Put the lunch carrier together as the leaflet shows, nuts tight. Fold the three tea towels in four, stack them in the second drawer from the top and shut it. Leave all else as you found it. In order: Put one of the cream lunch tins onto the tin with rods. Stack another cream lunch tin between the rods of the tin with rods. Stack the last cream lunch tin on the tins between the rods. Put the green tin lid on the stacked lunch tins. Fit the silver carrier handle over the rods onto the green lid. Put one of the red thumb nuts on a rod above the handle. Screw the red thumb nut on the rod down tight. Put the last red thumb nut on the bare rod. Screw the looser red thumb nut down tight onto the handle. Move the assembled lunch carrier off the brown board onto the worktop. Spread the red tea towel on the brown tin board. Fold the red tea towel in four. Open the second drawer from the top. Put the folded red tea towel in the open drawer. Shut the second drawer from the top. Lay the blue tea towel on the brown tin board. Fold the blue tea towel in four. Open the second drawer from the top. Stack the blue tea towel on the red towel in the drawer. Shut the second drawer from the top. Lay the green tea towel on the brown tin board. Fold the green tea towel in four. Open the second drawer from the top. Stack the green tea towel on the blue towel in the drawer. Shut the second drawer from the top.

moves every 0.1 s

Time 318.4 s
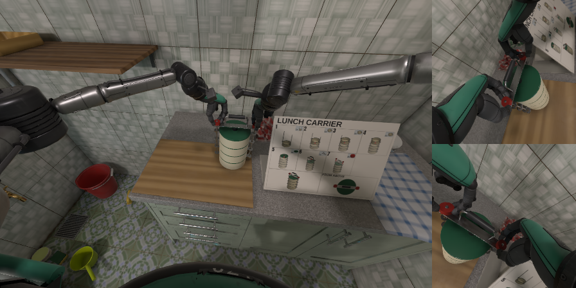C545 R535589370500600501515499599017t515531624i524564625m506562624r490542556l478542551e586507288 L496588377500600500423500436017t515469624i524438625m506436625r489457556l478458551e412538309 E508545

R500501500500522500500t502518494r500502499
R501501500500520500500m500493497
R501501500499516500500
R501501500499510500500
Rt502519493i498490497
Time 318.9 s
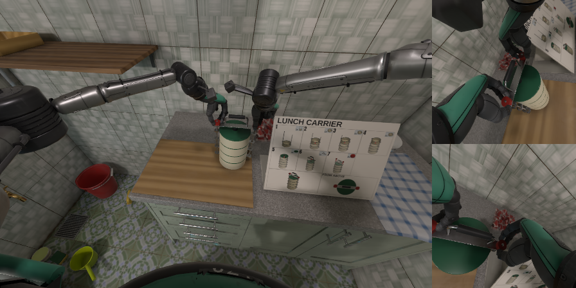C545 R535589370500600501541499591017t515531624i524564625m506562624r490543556l478541551e580507291 L496588377500600500423500436017t515469624i524438625m506436625r489457556l478458551e412538309 E508545

R501501500500501500500
hold
Lt500485496i498510497m500508497
Rt501510498i499495499m500496499
Rt500500501i500499500m500499500
Rt500499500i500501500m500501500
Rt500499500i500502500m500502500
Rt500499499i500503500m500503500 Lt500486496i499509497m500507497
